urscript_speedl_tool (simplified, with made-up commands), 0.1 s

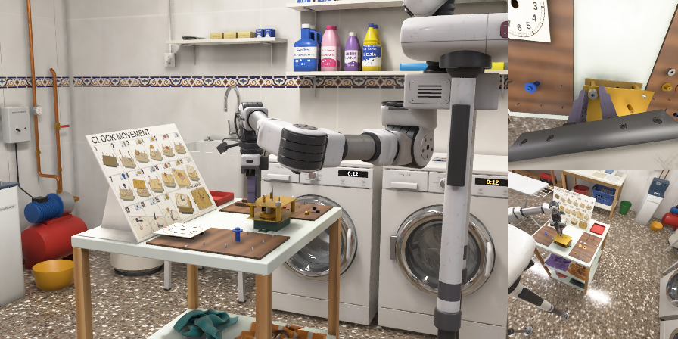R -7 320 1535, 0 100 0, 9 0 100, 22. Base. Camera 403, 0 16 99, 100 0 0

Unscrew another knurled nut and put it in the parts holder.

speedl(in_tool([0.000, 0.000, 0.000, 0.00, -0.01, 1.13]), a=5)
rq_move(255)
set_base([0.000, 0.000, 0.00])
